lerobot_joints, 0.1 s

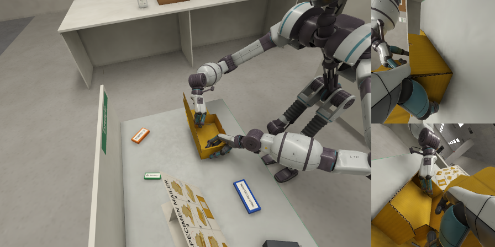R joints 70 34 -42 98 71 -60 -43, 778 -52 64, 30 14 -94, 20 96 20, 30, tips 24 23 134, 24 92 135, 8 55 92. L joints 82 54 -75 107 50 -25 -48, 784 148 26, 78 1 -62, 1 100 4, 6, tips 21 -45 153, 29 -71 154, 6 -72 153. Torso joints 430. Base. Camera 1061 720 904, -19 -68 -71, -94 34 -8
{"right_j1.pos": 69.6, "right_j2.pos": 33.6, "right_j3.pos": -41.6, "right_j4.pos": 97.8, "right_j5.pos": 71.2, "right_j6.pos": -60.4, "right_j7.pos": -43.3, "right_grip.pos": 25, "right_thumb_x.pos": 24.2, "right_thumb_y.pos": 23.4, "right_thumb_z.pos": 133.8, "right_index_x.pos": 24.4, "right_index_y.pos": 92.4, "right_index_z.pos": 135.2, "right_middle_x.pos": 8.2, "right_middle_y.pos": 54.8, "right_middle_z.pos": 92.5, "left_j1.pos": 82.0, "left_j2.pos": 54.2, "left_j3.pos": -74.6, "left_j4.pos": 106.8, "left_j5.pos": 50.3, "left_j6.pos": -24.8, "left_j7.pos": -47.9, "left_grip.pos": 5, "left_thumb_x.pos": 21.0, "left_thumb_y.pos": -45.1, "left_thumb_z.pos": 152.6, "left_index_x.pos": 29.2, "left_index_y.pos": -70.7, "left_index_z.pos": 153.8, "left_middle_x.pos": 6.1, "left_middle_y.pos": -71.9, "left_middle_z.pos": 153.4, "t1.pos": 429.9, "forward.pos": 0.0, "left.pos": 0.0, "turn_left.pos": 0.0}

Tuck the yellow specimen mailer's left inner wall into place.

{"right_j1.pos": 72.3, "right_j2.pos": 35.3, "right_j3.pos": -40.0, "right_j4.pos": 99.5, "right_j5.pos": 74.2, "right_j6.pos": -64.7, "right_j7.pos": -41.0, "right_grip.pos": 25, "right_thumb_x.pos": 24.9, "right_thumb_y.pos": 23.1, "right_thumb_z.pos": 133.2, "right_index_x.pos": 24.5, "right_index_y.pos": 92.1, "right_index_z.pos": 135.5, "right_middle_x.pos": 8.2, "right_middle_y.pos": 54.8, "right_middle_z.pos": 92.5, "left_j1.pos": 80.8, "left_j2.pos": 54.1, "left_j3.pos": -74.1, "left_j4.pos": 106.5, "left_j5.pos": 48.3, "left_j6.pos": -23.6, "left_j7.pos": -47.5, "left_grip.pos": 0, "left_thumb_x.pos": 24.6, "left_thumb_y.pos": -53.6, "left_thumb_z.pos": 150.4, "left_index_x.pos": 29.2, "left_index_y.pos": -67.2, "left_index_z.pos": 152.8, "left_middle_x.pos": 6.2, "left_middle_y.pos": -69.3, "left_middle_z.pos": 152.5, "t1.pos": 429.6, "forward.pos": -0.1, "left.pos": 0.0, "turn_left.pos": 0.0}
